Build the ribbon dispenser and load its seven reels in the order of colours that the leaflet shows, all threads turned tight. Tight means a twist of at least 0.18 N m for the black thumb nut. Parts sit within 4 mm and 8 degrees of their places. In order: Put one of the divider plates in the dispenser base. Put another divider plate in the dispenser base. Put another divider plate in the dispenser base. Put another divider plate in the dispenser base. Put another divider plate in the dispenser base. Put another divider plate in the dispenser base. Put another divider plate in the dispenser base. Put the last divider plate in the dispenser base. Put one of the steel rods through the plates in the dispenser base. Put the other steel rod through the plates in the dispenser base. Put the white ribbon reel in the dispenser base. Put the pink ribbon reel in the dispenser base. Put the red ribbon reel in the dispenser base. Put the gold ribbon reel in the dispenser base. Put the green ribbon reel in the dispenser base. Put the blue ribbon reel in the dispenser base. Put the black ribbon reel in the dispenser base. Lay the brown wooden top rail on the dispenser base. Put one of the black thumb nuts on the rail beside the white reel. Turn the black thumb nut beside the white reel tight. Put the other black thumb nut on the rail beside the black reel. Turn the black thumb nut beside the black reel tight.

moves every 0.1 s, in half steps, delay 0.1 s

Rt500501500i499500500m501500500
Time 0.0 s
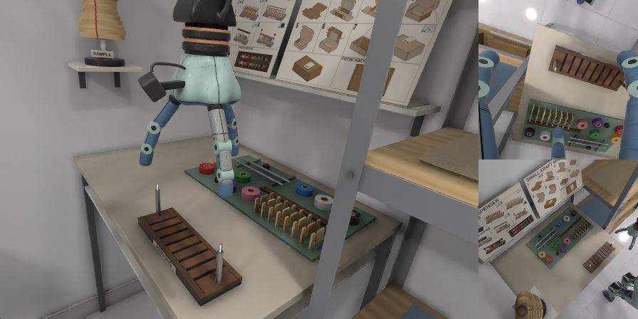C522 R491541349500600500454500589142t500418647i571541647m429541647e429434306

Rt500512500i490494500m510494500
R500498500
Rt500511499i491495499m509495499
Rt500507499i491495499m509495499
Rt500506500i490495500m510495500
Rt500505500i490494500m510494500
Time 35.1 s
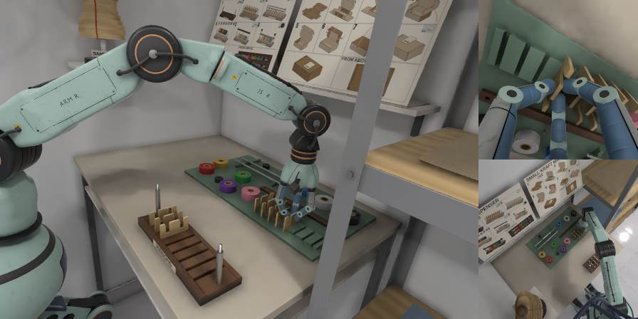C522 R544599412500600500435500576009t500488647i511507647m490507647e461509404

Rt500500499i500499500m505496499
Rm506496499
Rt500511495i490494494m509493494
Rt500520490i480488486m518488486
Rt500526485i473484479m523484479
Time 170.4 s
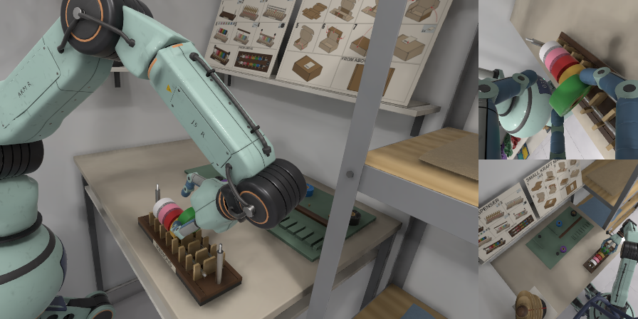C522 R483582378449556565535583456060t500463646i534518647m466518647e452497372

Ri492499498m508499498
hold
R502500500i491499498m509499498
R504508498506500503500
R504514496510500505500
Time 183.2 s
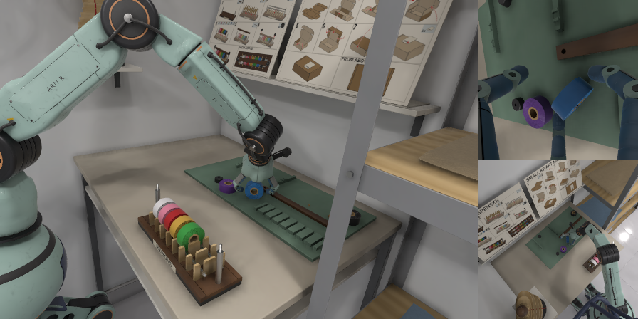C522 R521598450504579561496561421078t500453647i541524647m459524647e450494406

Rt500505500i495497500m504497500
Rt500502500i498499500
Rt500508498i486493496m515494496
Rt500518494i474486490m527486490
R498496498i475487490m525487490
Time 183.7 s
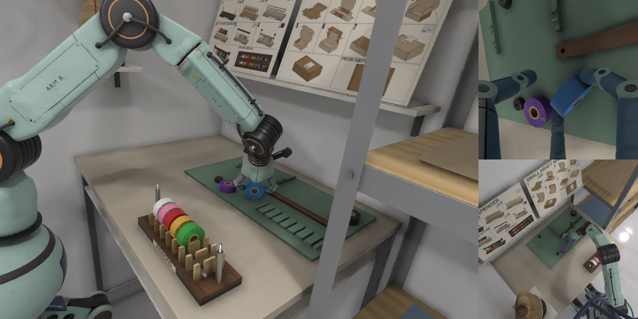C522 R521598450504578562494562422059t500463646i534518646m466518646e450494406

R496478494t500493503i500504501m500504501
R493458483i499509502m500509502
R482440457502494500500i499511502m500510502
R472426434504486500500m502506501
R467426418508480499500i498503500
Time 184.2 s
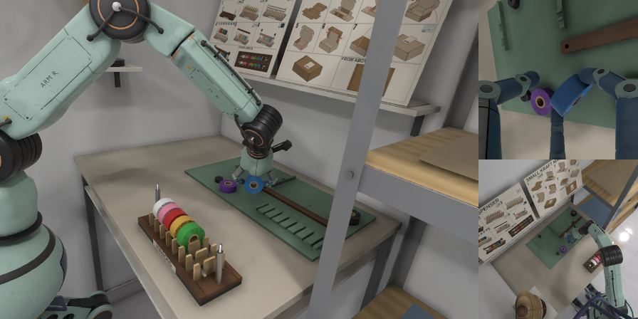C522 R519589445504578562496563422060t500465647i534519647m466519647e445490403

R463428413510478501500i497501500m503501500
R462434409510474503500m504499499
R462438407510470503500i496499500
R460444401512468503500i496498499m505498499
R460450401512468505500i496497499m505497499
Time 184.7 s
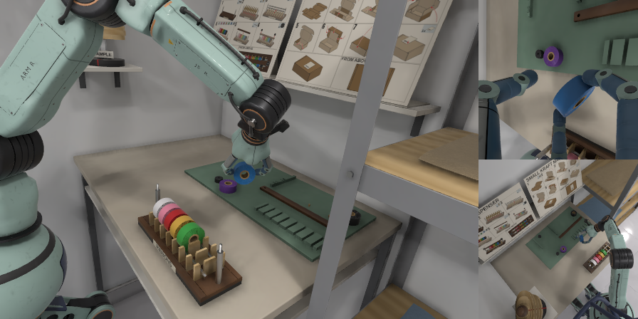C522 R509570422490572568512569429062t500463647i534522648m466522647e439484393

R459456397512468505500i495497499
R459464395513468507500i495497499m505497499
R459476393511468507500
R459494393511470507500i494497498m506497498
R461522397511472507500
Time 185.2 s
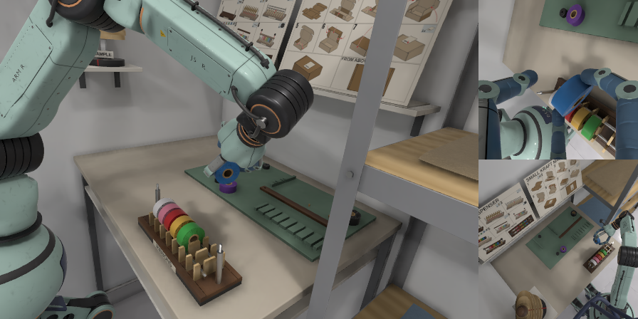C522 R497559394468564570528577442060t500463647i534520647m466519647e442486382

R466552406509474507500
R474582430507476507500m506499499
R484598457504480506500i493499499m507499499
R492588479
R497564492500496502500
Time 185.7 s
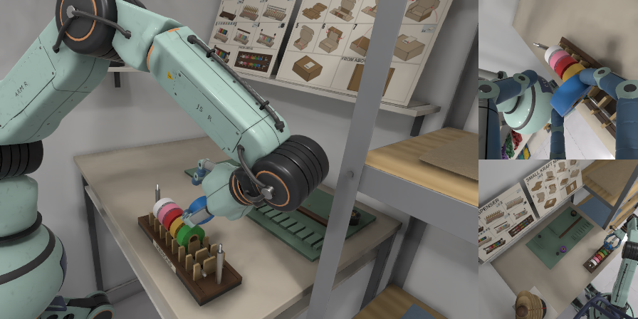C522 R489574373450556566534583456059t500463647i534518647m467518646e452498370

R498534498500498500500
R500512500i492499499m508499499
hold
Rm508500499
hold
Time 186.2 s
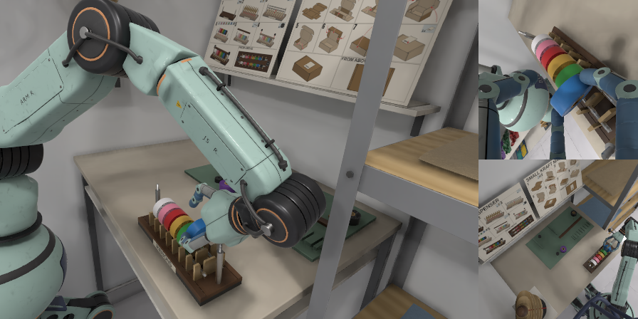C522 R488583372448556565535583457059t500463647i533518647m467518647e456503368

R500504498504502502500i491499498
R502510496508502505500m509499499
R502512496
R502510498i491499498m509499498
R500508498498500498500i490499498
